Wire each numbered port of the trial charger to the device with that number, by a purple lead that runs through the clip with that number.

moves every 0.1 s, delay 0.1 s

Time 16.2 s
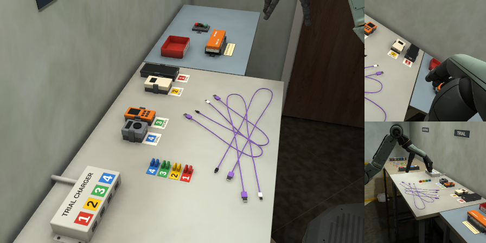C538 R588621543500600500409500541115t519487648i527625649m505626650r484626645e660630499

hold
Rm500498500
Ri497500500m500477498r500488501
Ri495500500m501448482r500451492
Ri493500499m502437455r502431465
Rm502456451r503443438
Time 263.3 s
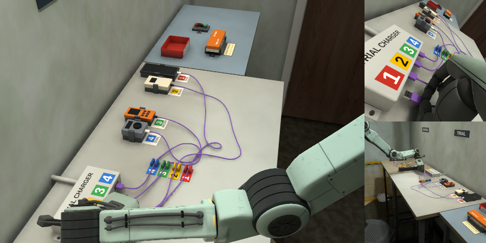C538 R459689380495599509535494594000t522547629i526564631m508554575r487551567e541630355

R496500501
R497500501
R498500501
R498499501
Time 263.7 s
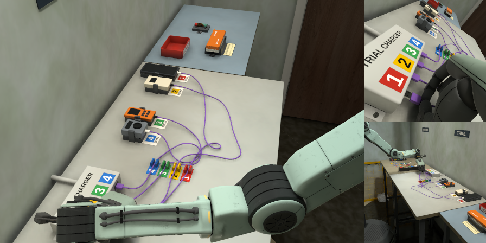C538 R458689381495600507536495593000t522547629i526564631m508554575r487551567e539628355

R497500501
R496500501
R496499501
R495499501
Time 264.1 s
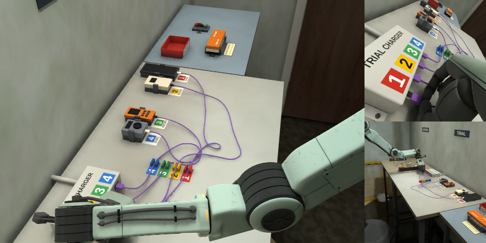C538 R457689381495600507536495593000t522547629i526564631m508554575r487551567e538626355

R494499501
R493499501
R493499501
hold
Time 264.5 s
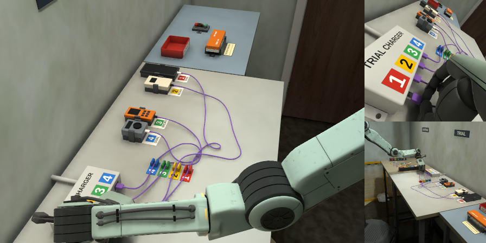C538 R457689381495600507536495593000t521548629i526564631m508554575r487551567e537625355

hold
R497499501
R501499500
R505500499
R508501498
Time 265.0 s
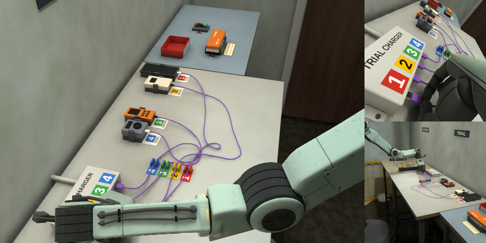C538 R457689381494600507536495593000t522548629i526564631m508554575r487551567e538627355

R507500499
hold
hold
hold
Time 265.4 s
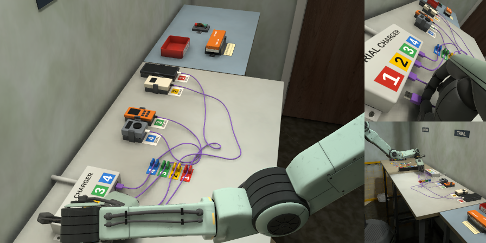C538 R459689380494600507536495593000t522548629i526564631m508554575r487551567e541630355

hold
R499500499503501500500
R498500499505501500500
R497501499506501500500
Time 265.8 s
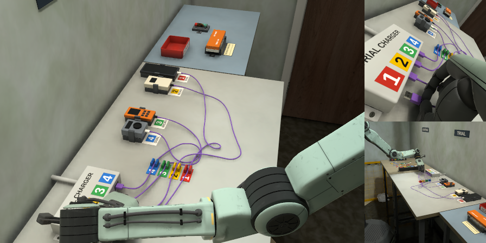C538 R459689380495599509536494593000t522548629i526564631m508554575r487551567e540629355

R497501500506501500500
R497500500
R498500501
R498500501
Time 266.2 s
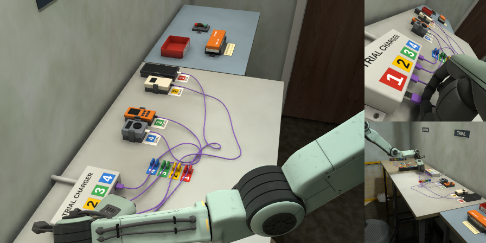C538 R458689380495599516537487592000t522548629i526564631m508554575r487551567e538626353

R497500501
R497500501
R497499501
R497500500
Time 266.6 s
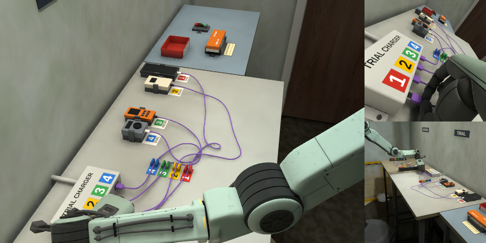C538 R456689381495599516537487592000t522548629i526564631m508554575r487551567e536624353

R496500500
R495500501
R495499501
hold
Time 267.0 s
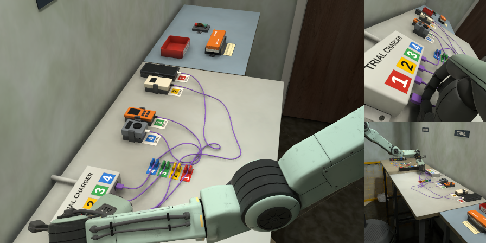C538 R455690381495599516537487592000t522548629i526564631m508554575r487551567e535622353

hold
hold
R495500500
R493500500
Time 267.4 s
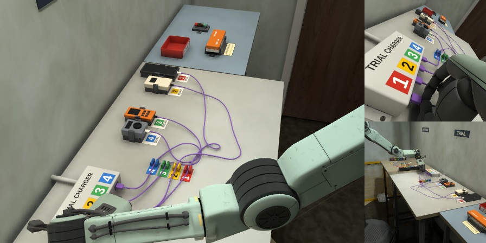C538 R455689381495599516537487592000t521548629i526564631m508554575r487551567e534622353

R492499501
R491499501
R491499501
R491499501
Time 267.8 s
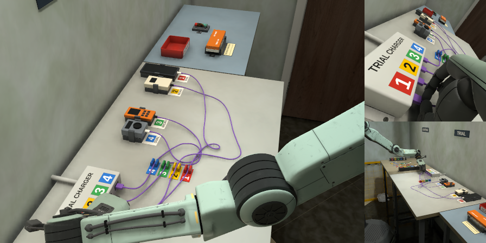C538 R454689381495599517538486592000t521548629i526565631m508554575r487551567e532618353

R489499501
R488499501
R488499501
hold
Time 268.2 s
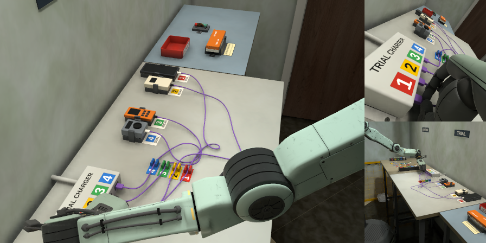C538 R454689381496598517538486591000t521549629i525565631m508554575r487551567e530615352

hold
R492499500t502505497i501492496
R495499499t500502499i500497499
R499500499500500500500t500499500i500500499
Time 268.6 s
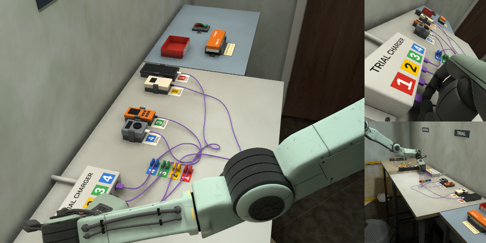C538 R453689381495598517538486591000t521549628i525566632m508554575r487551567e530616352

R503500498i501500500
R508498497500500499500t500498500i500501500
R513495497t500498500i500501500
R513489501500498499500t500496500i499503499m500499502r500499502
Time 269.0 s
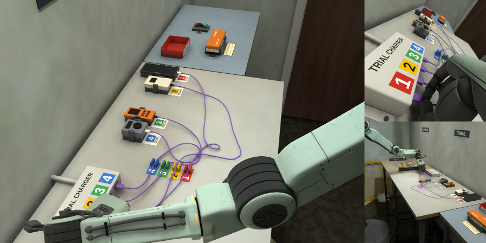C538 R455689381495598517538486591000t521548628i525567632m508554575r487551567e534621352

R513484507500497500500t501493500i499506499m500499507r500498506
R514485512500495500500t501491500i499507499m500499510r500499506
R519492516500493500500m500499508r500499507
R522497519500493500500m500500506r500499506
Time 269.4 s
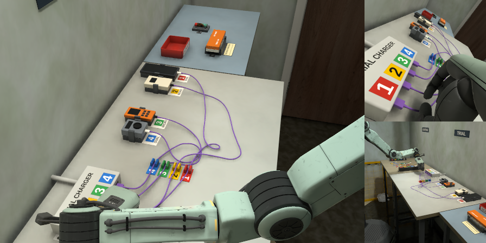C538 R461683383494598516534486593002t521541628i524573631m508552582r487550572e543632354

R524499519500492500500m500500504r500499505
R525499521500491500500
R529499525500490500500
R532499527499488500500r500500501
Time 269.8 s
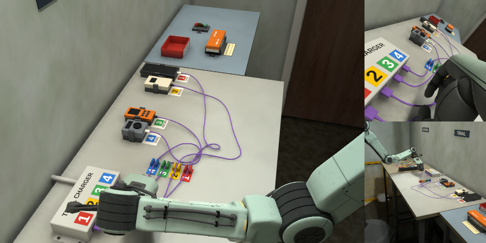C538 R471682391492599515521487597007t522537628i524575630m508552589r487548579e558644359

R536500530499487500500
R540500534500486500500t501500500
R543499536500485500500
R545499538499484500500
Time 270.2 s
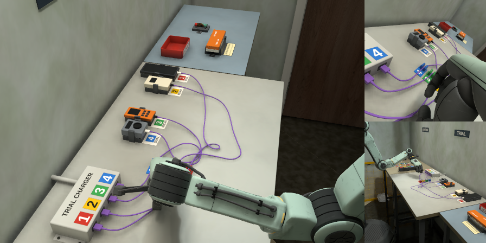C538 R487681404489599511501489599007t522537628i524575630m508552589r487548580e579654364

R545499538499484500500
R543499536500485500500
R540499534500485500500
R536499531500487500500
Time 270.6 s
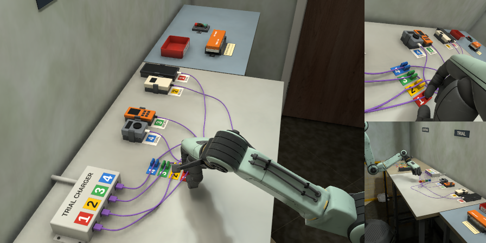C538 R506681420487599506477491597007t522537628i524575630m508552589r487548580e602660367

R534499528500488500500
R533500527500488500500
R531499527500489500500
R530499527500489500500
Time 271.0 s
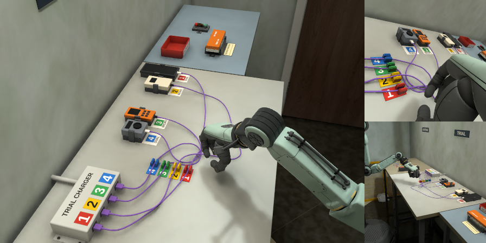C538 R522681433486599502458492590007t522537628i524575630m508552589r487548580e613661363

R531501526500489499500
R532503527500489499500
R531505527500490500500
R524509521500494500500
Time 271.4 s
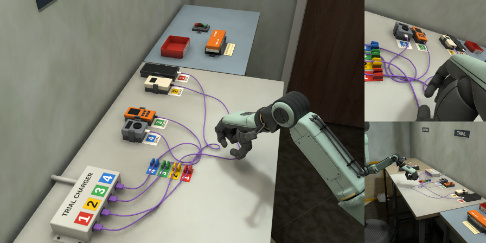C538 R536681445486599499443493582007t522537628i524575630m508552589r487548580e615661362

R516513514500498499500
R508510506
R502504501
hold
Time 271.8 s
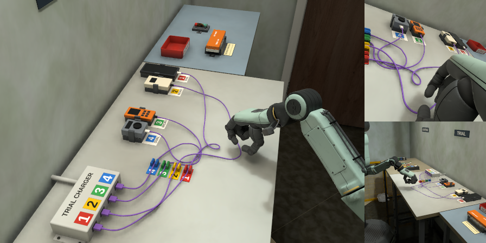C538 R543685451486599498438493578007t522537628i524575630m508552589r487548580e615661362

hold
R500508500500498500500
R499516499500496500500
R499517499500497500500
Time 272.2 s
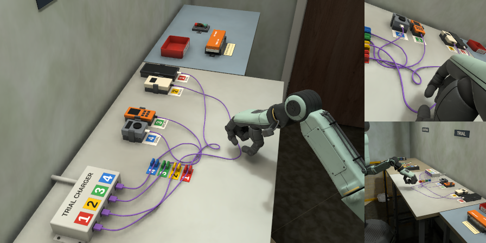C538 R543687451486599498437493578007t522537628i524575630m508552589r487548580e615661362

R500513499
R500510499
R500507499
R500504500
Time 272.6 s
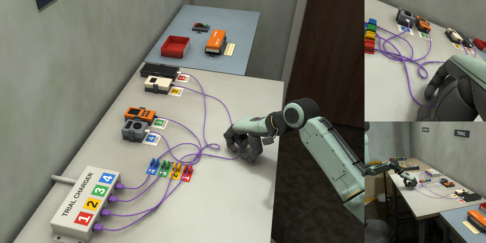C538 R543693451486599497435493576007t522537628i524575630m508552589r487548580e615661360

hold
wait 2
Rt500503500i500497500
R500500500500499500500t500504500i501495500
Rt500504500
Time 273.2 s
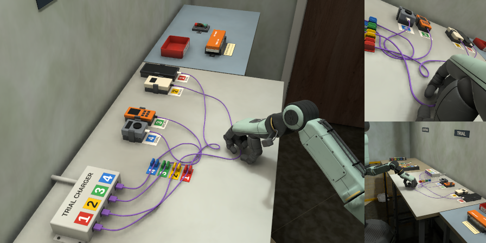C538 R543694451486599497435493576006t523538628i524575631m508552589r487548580e616661360

Rt500503500i501495500
Ri500495500
Rt500503500i500495500
Rt499503500i500495500
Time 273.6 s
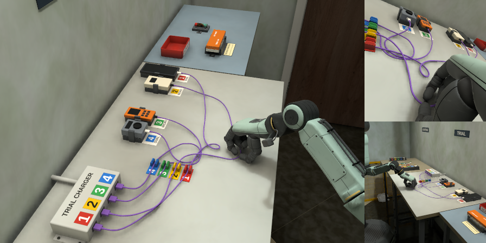C538 R543694451486599497435493575000t523542629i525568631m508552589r487548580e616661360

Rt500504500
Rt500504500i500497500
R500501500t500504500
R500502500t500504500
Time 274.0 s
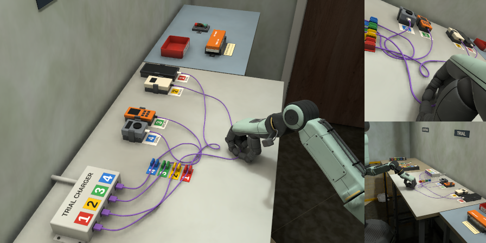C538 R543694451486599497435493575000t522546629i525563631m508552589r487548580e616661360

Rt500504500i501496499
Rt500504500i501495498
Rt500499500i500498499
Rt500503498i500496497r500500499
R500501502500501500500t501506496i502493495m500500497r500500496
R500499507500502500500t501509495i502491494m500500496
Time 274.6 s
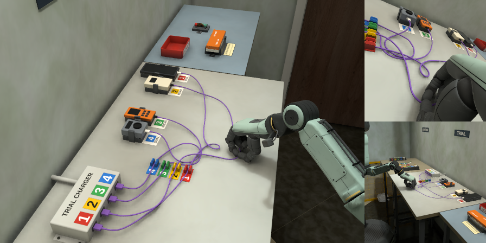C538 R543694451486599497435493576000t522548629i525563631m508552589r487548579e616661360

R499497511m500500496r500500496
R499496514500501500500t501507497i501493496m500500496r500500497
R498497516m500500496r500500497
R498498517m500500496r500501497
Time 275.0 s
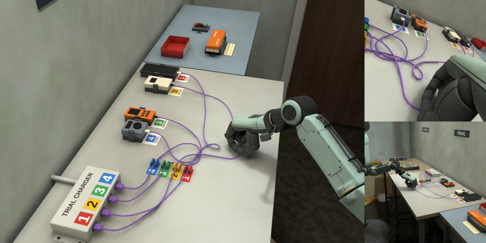C538 R543693456486599497436493577000t522549628i526562630m508552583r487549574e614661363

R497497517m500500496r500501497
R497498515i501493496m500500496r500501497
R497498514500501500500m500501497r500501497
R496498513t501505498i500495497m500501497r500501497
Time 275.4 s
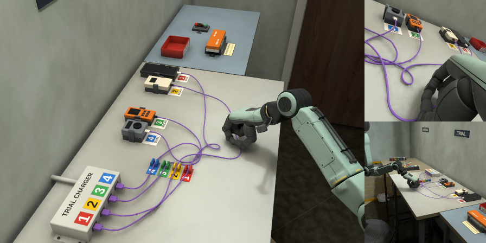C538 R542692463486599497437493577000t522549628i526562631m508552578r487550570e611660370

R497498510t500500499i499499499m500501498r500501498
Ri500500499m500500501r500500501
R500500501m500500504r500500503
Rm500500505r500499504
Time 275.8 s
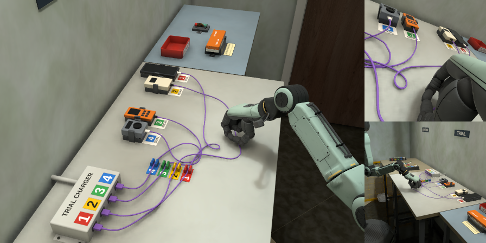C538 R541692467486599497437493577000t521548628i525563631m508553577r487551569e609660374

hold
R500498497500496500500t501500500i500500499m500500502r500499502
R502495492500490500500t501495501i500505500m500499504r500499504
R505494487501486500500t501490501i499511500m500500507r500499506
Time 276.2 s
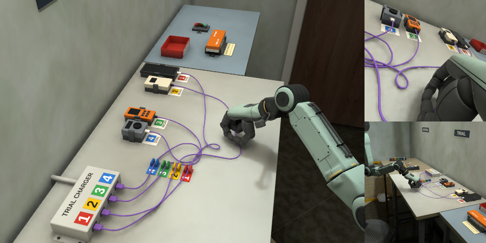C538 R541691466486599497434493574000t522548628i526564631m508553581r487549572e609660374

R506496483500483500500t500489500i498512500m500500507r500499507
R506498482500483500500i498507500r500500504
R506502483500486500500t500497500
R505506486499490500500t500500501
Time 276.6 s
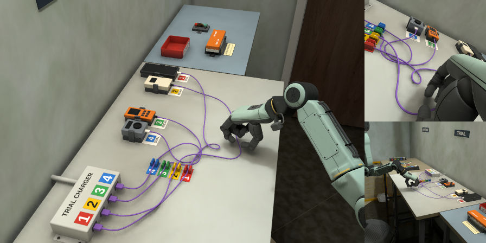C538 R543689458487599495418492556009t522537628i524576631m508553589r487548580e610660373

R503508491499494500500
R502509496500497500500
R501509499
R500506501
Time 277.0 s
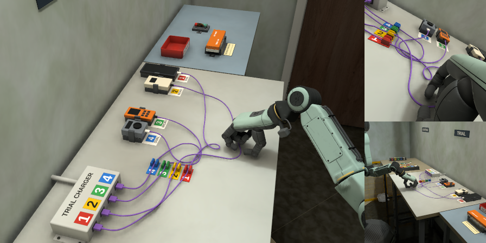C538 R545693455488599493413493549008t522537629i524576631m508553589r487549580e611660370

hold
R500501500
hold
Rt500501500
Rt500502500i500497500
Rt500504500i500496500
Ri500495500
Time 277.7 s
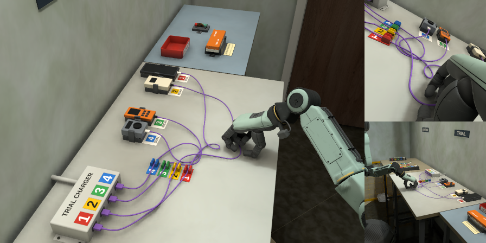C538 R545694455488599493413493549007t522538629i524575631m508553589r487549580e611660370

R500500500i501495500
Rt500502500i501495500
Rt500502500i501495500
Rt500503500i500495500
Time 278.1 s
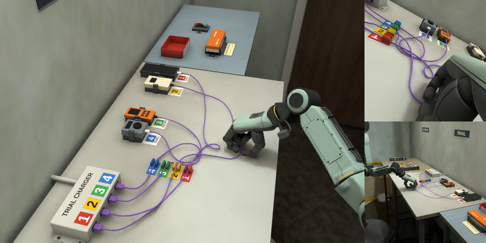C538 R545694455488599493413493549000t522541629i525569631m508553589r487549580e611660370

Rt500504500i500495500
R500501500t500504500
R500502500t500504500
Rt500504500
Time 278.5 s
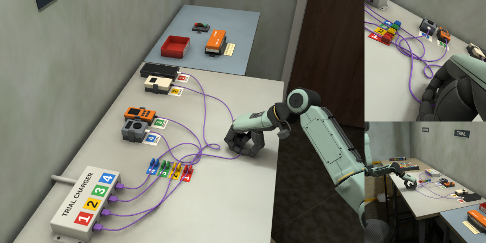C538 R545694455488599493413493549000t522546629i525563631m508553589r487549580e611660370

Rt500504500i501496498
Rt500504500
Rt500501499i500498498
Rt501504498i501494497m500500498r500500498
R500501502499501499500t501507496i502492495m500500496r500500496
R501499506499505499500t501508496i502491495
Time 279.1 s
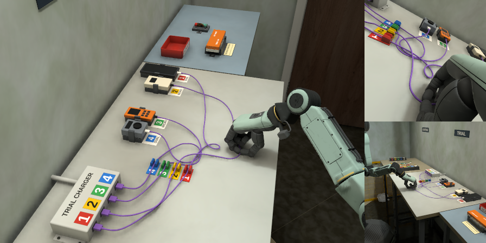C538 R545694455488599493413493550000t522547629i525563631m508553588r487549578e611660370

R501498511499508500500m500500496r500500497
R501497514500509500500m500500496r500500497
R501498515500510500500t501507496i501492495m500500496r500500497
R500499515500510500500t500504498i500495497m500500496r500501497
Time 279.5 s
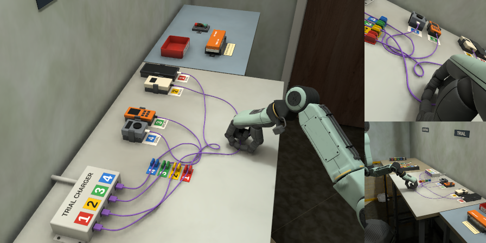C538 R545693460488599494420494560000t523547629i526563631m508553582r487549574e610660372

R500499514501509500500m500500496r500501497
R499499513501508500500r500501497
R499499512500508500500m500501498r500501498
R498499511500507500500
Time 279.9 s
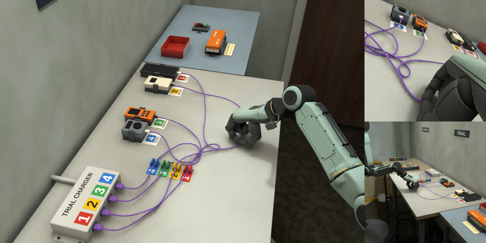C538 R545693466487599495429494570000t522547629i525563631m508553578r487550570e610660374

R498500510501506500500
R498501509501506500500
R498500507500504500500
R499499504500502500500
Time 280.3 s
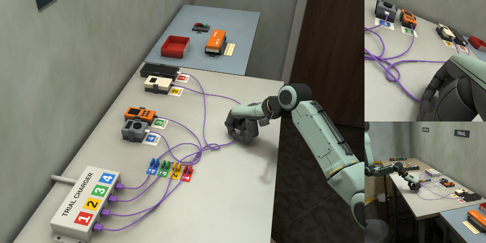C538 R544693470486599497436494576000t522547629i525563631m508554577r487551569e609660376

hold
hold
hold
hold
R500500503
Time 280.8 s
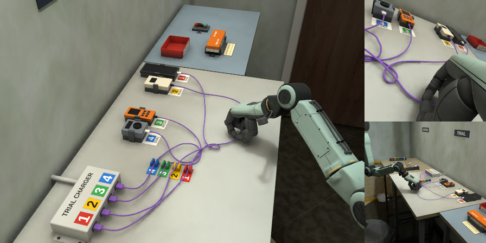C538 R544693471487599497436494577000t522547629i525563631m508554577r487551569e608660376

R501501506500501500500
R501501508500502500500
R501500508501502500500
R501499507501502500500
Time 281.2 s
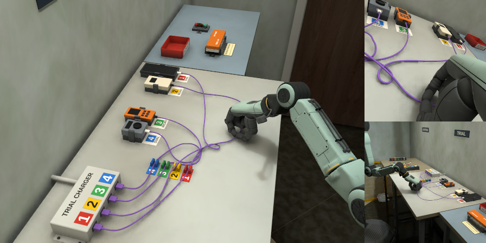C538 R545693474486599497438494578000t522547629i525563631m508554577r487551569e608659378

R501500506
R500500504
hold
hold
